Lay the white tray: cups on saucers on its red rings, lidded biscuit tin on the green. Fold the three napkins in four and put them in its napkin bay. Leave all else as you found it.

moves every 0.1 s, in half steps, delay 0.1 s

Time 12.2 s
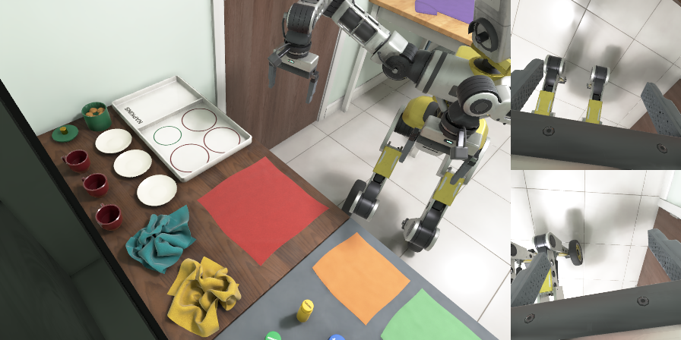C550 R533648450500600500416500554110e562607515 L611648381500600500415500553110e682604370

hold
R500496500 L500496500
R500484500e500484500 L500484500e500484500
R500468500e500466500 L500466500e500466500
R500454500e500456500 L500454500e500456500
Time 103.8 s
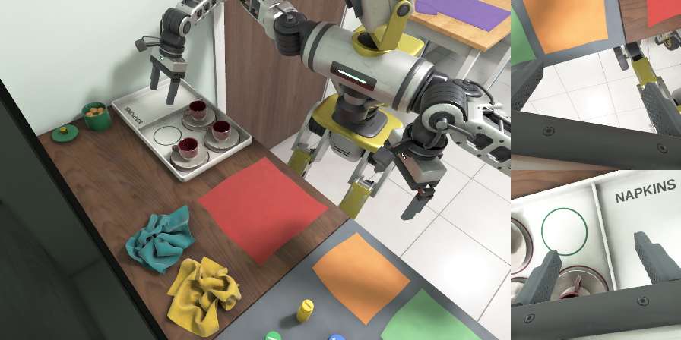C550 R436660459470592475437501578082e491604533 L577634353500600500480500598110e641604332

R429498489500536500500
R428498492500536500500
R428500492500536500500
R428502492502536499504
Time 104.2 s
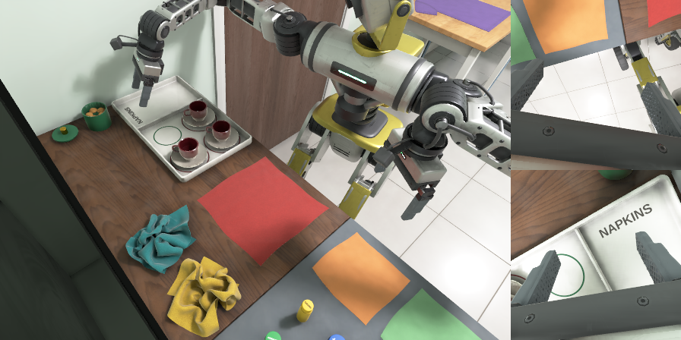C550 R420660456465592484461501592085e480608525 L577634353500600500480500598110e641604332

R428504492502536499500
R430506491501536502500
R431510492501536502500
R432514494500536500503
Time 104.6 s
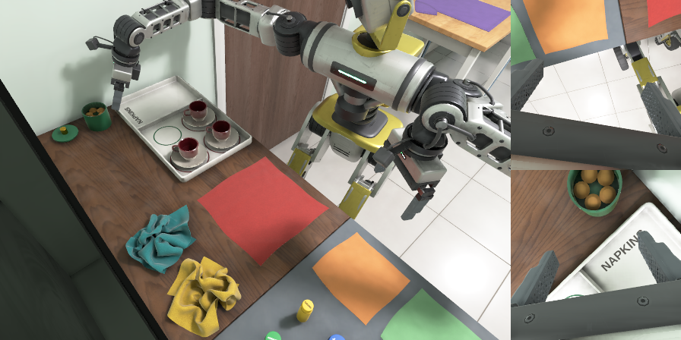C550 R405661454463593495488501599089e470614514 L577634353500600500480500598110e641604332

R436524496500536500500
R446532499501532502500
R467522500501520502500
hold
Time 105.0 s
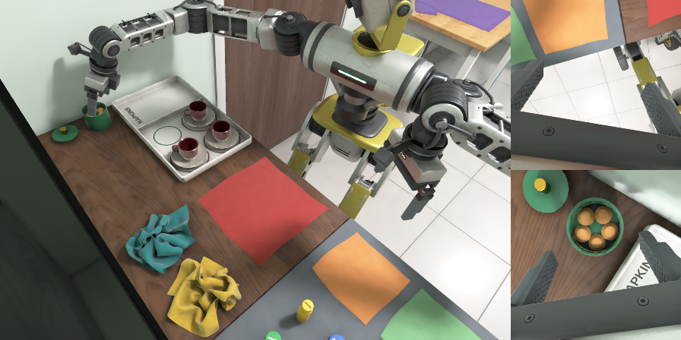C550 R391666453463593505514500599092e463620500 L577634353500600500480500598110e641604332

R498500501
R500500500
R500502500
R497508500
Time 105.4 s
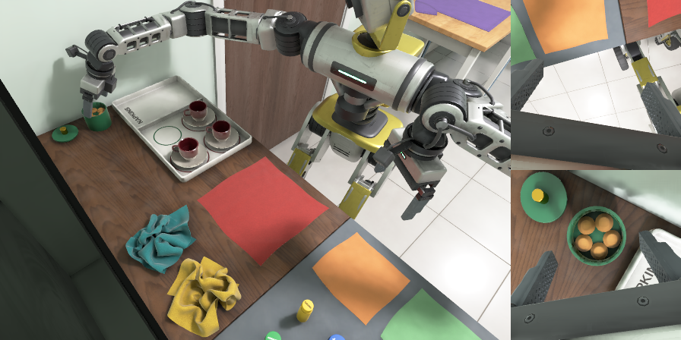C550 R390667453463593506517500598092e463620499 L577634353500600500480500598110e641604332

R494516502
R491522502
R490526503
R488528501
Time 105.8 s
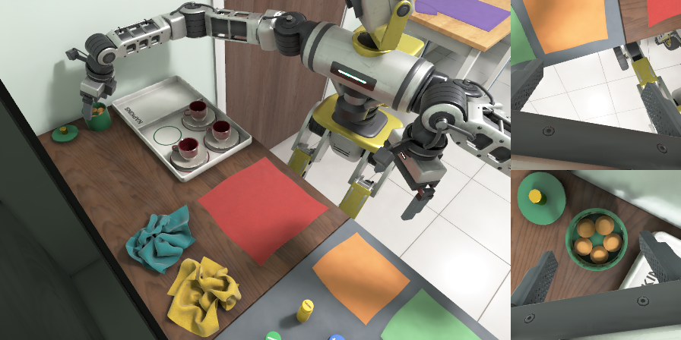C550 R388670453463593506517500599092e462621498 L577634353500600500480500598110e641604331

R488530501
R490530503
R488526504
R490522503
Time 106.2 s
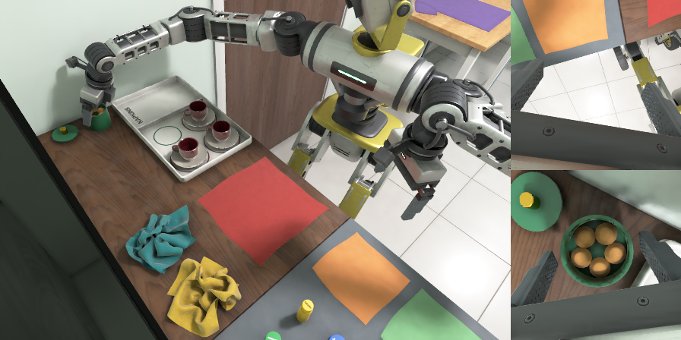C550 R386676454463593506517500599092e462623496 L577634353500600500480500598110e641604331

R494520502
hold
R498502501
R500500500500500500496
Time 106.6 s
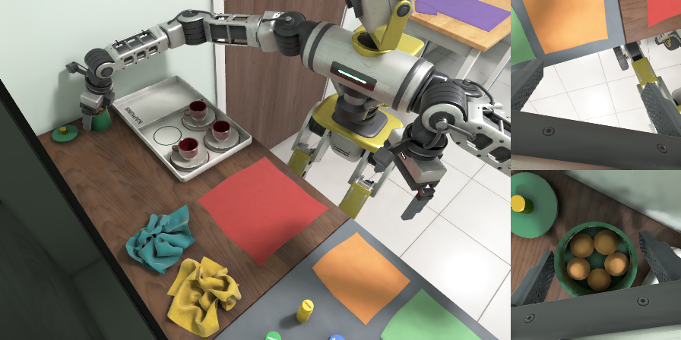C550 R384680454463593506517500599092e462624495 L577634353500600500480500598110e641604331

R500500500
R500500500500500500496
hold
R500500500500500500496
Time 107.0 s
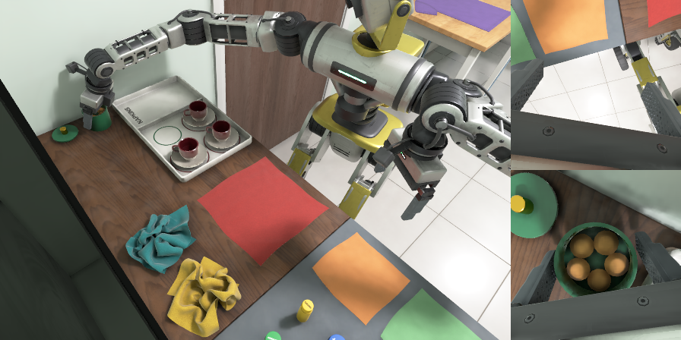C550 R384680454463593506517500599084e462624495 L577634353500600500480500598110e641604331

hold
R500500500500500500496
hold
R500500500500500500496
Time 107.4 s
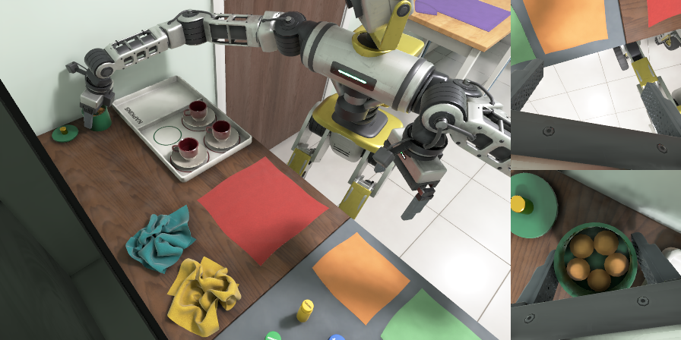C550 R384680454463593506517500599076e462624495 L577634353500600500480500598110e641604331

hold
R500500500500500500496
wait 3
R502488499
R502476499
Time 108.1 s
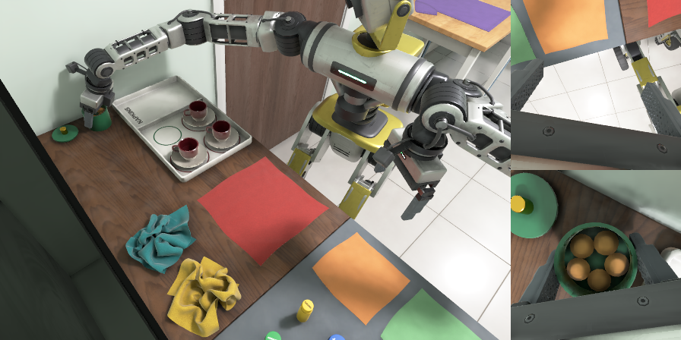C550 R384680454463593506517500599072e462624495 L577634353500600500480500598110e641604331

R502470499e496484501
R502472499
R502472499
R503472498
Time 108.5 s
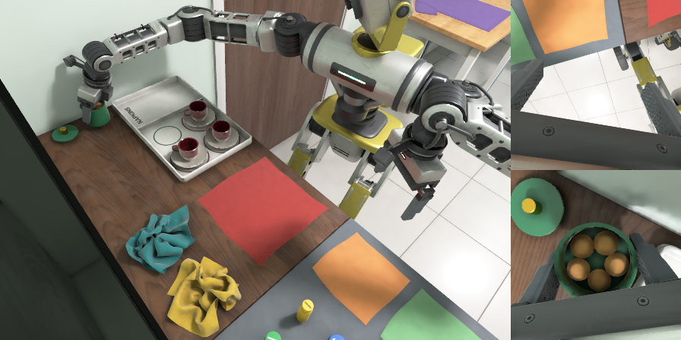C550 R385674454463593506517500599072e462622496 L577634353500600500480500598110e641604332

R510474497
R520474497500498500500
R534478494
R543482490500498500500
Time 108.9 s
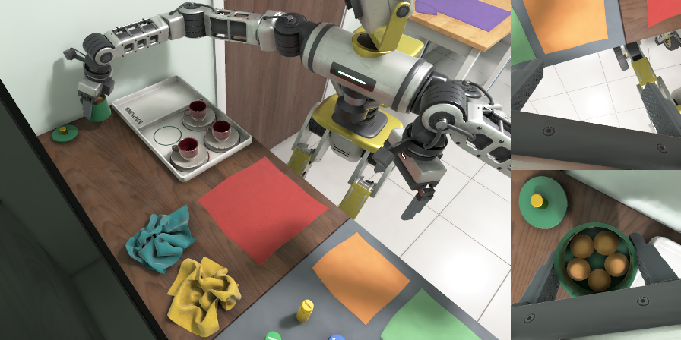C550 R388669453463593506516500599072e462620498 L577634353500600500480500598110e641604332

R549484488500496500500
R554486489
R559490488499496498500
R562494485
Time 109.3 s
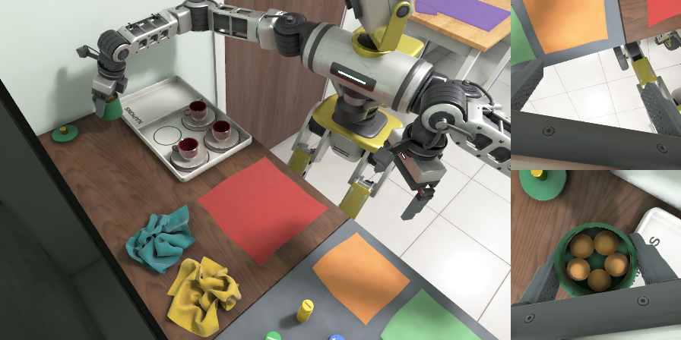C550 R399665451462592505514500599072e465618504 L577634353500600500480500598110e641604332

R563496484502496499500
R566496485502496499500
R568498483500496500500
R566502485500496500500
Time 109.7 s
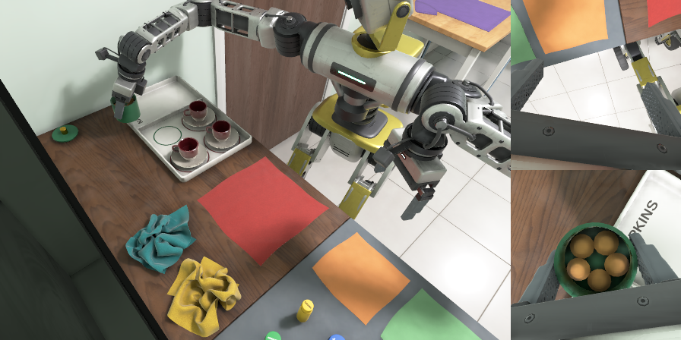C550 R413665448462593504511500599072e467617509 L577634353500600500480500598110e641604332

R563506484499496498500
R562508485499496498500
R560510487
R556512487502496499500
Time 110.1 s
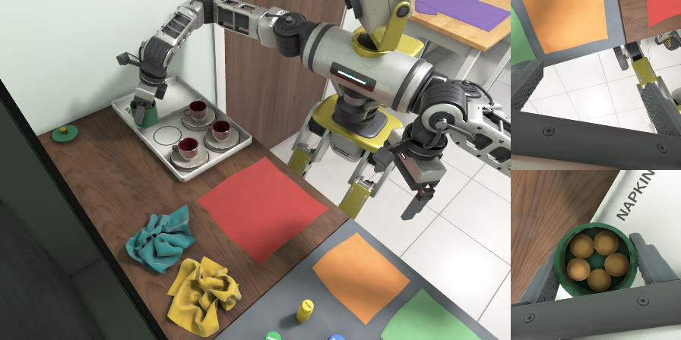C550 R428666445462593502508501600072e469616512 L577634353500600500480500598110e641604331

R550516487
R544520489500498500500
R534524492500498500500
R522524496
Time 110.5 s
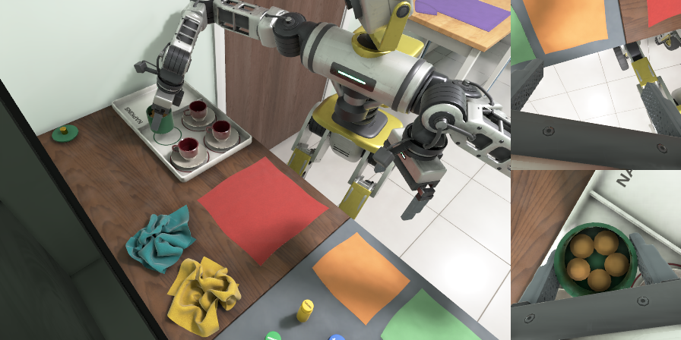C550 R438670442462593502506500600072e469616512 L577634353500600500480500598110e641604332

R512516499499498498500
R504504499
hold
hold
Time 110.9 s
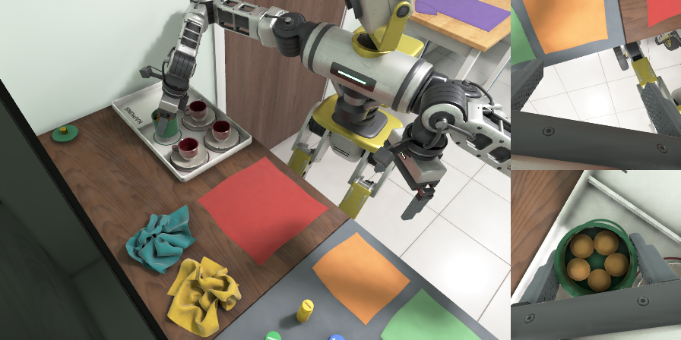C550 R440673442463593501505500600072e469616513 L577634353500600500480500598110e641604332

R500510500
R500520500
R500524500
R500520500
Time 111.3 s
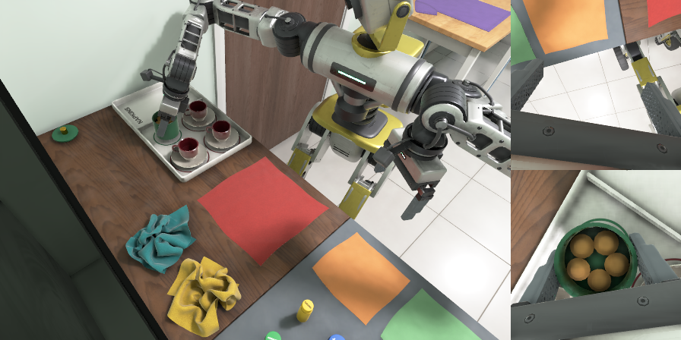C550 R440676442463593502505500600072e469617512 L577634353500600500480500598110e641604332

R500514500
R500508500
R500506500
R500504500
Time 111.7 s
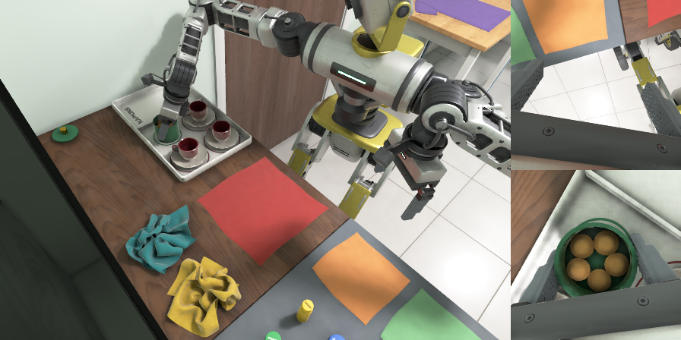C550 R440679442463593502505500600072e469617512 L577634353500600500480500598110e641604332

hold
hold
R500502500500500500518
hold
hold
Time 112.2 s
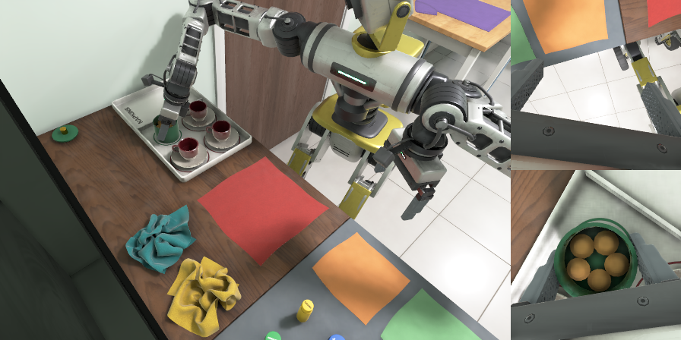C550 R440679442463593502505500600074e469617512 L577634353500600500480500598110e641604332

hold
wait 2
R506484501
R512468499
R514460499
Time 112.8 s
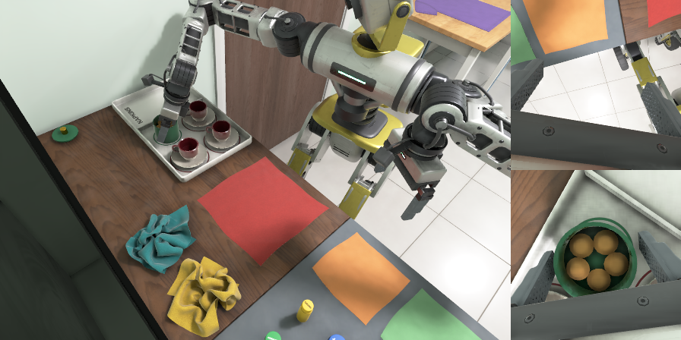C550 R441678442463593502505500600090e469617512 L577634353500600500480500598110e641604331

R514462499
R514462499
R510464500500500500496
R488470501501500502500
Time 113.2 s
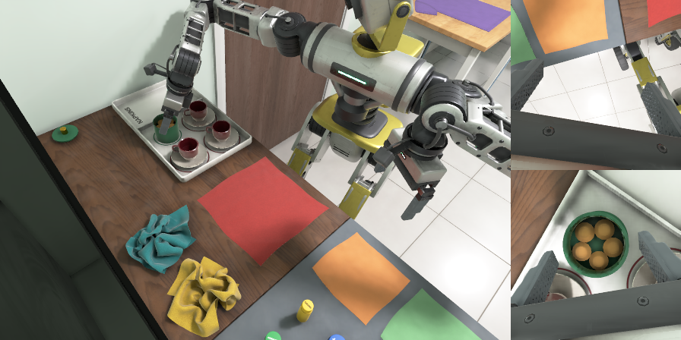C550 R444669442463593502505500600090e469616513 L577634353500600500480500598110e641604331

R464478500501498504496
R448486497
R439490499501498504496
R432494499499500506500
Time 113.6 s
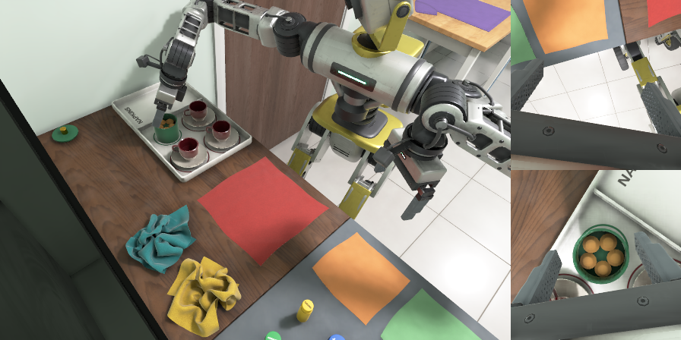C550 R438664441461592502504500600083e469616512 L577634353500600500480500598110e641604332

R426496499499500506496
R422498497500498507500
R420502498500498507496e488504481
R418504498500498507500e487500480
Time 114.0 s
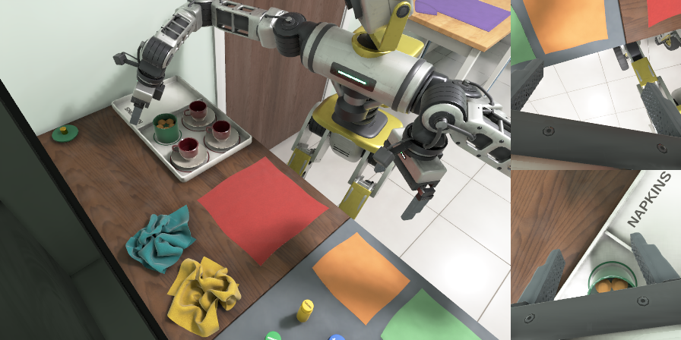C550 R422663441457590501504500600075e467617509 L577634353500600500480500598110e641604332

R415506497499498508496e488506474
R415508497499498508500
R416512499500498507496
R418512498500498507500
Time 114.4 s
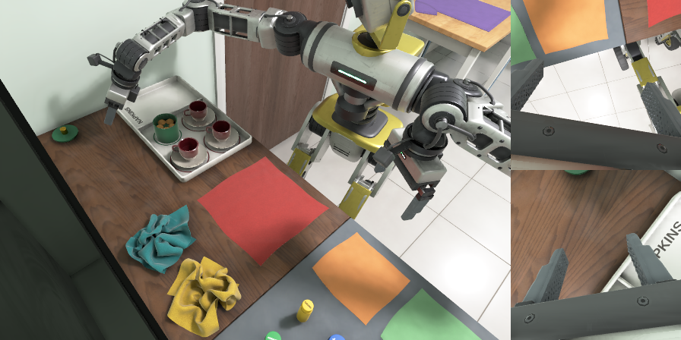C550 R403664440453588501502500600067e464619503 L577634353500600500480500598110e641604332

R420514498500498507496
R423516498500498507500
R428518498500498507496
R434520495499500508500
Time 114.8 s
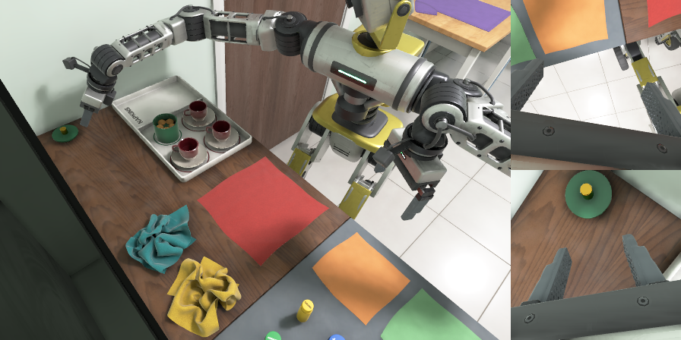C550 R386668440449586501501500600059e461622494 L577634353500600500480500598110e641604332

R439520496499500508496
R449524499499498506500
R459526499501498504496
R477518500
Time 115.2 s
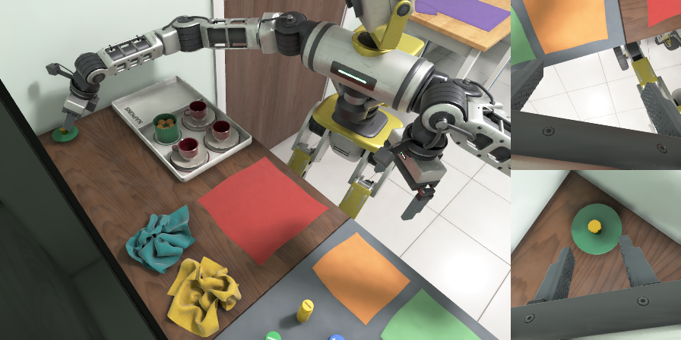C550 R372672439445584500500500600051e459625484 L577634353500600500480500598110e641604332

R494506499500500503496
hold
R500500500500500500500
hold
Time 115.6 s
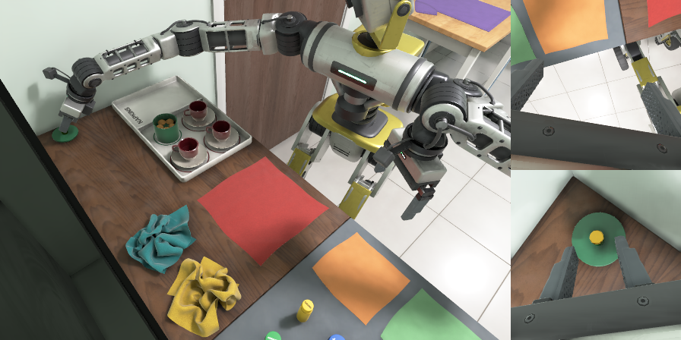C550 R370675439444583500500500600043e459626482 L577634353500600500480500598110e641604332

hold
R496504501
R490512500
R487518500
